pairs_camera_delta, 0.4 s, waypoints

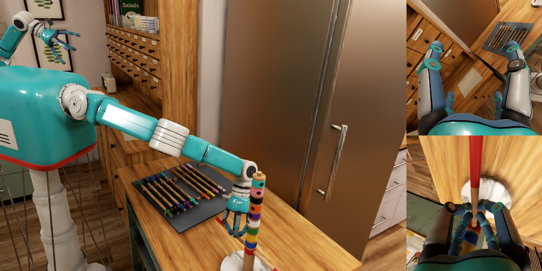R 107 326 933, -14 99 2, 99 14 -7, 13, tips 0 -13 122, 14 0 122, 0 13 123, -13 0 123. L -621 -407 1301, 82 47 33, 22 27 -94, 126, tips 0 73 123, 73 0 123, 0 -73 123, -73 0 123. Base. Camera 1628, 2 -91 -41

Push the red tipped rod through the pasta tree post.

R: position x=+2 y=+1 z=-3 rotation rx=-0.1 ry=-0.1 rz=-0.1 grip=-13 thumb thumb_x=-2 thumb_y=+12 thumb_z=-7 index index_x=-16 index_y=+5 index_z=-9 middle middle_x=-6 middle_y=-28 middle_z=-21 ring ring_x=+22 ring_y=+5 ring_z=-15 | L: position x=+0 y=+0 z=+0 | base forward=+0 left=+0 turn_left=+0.0
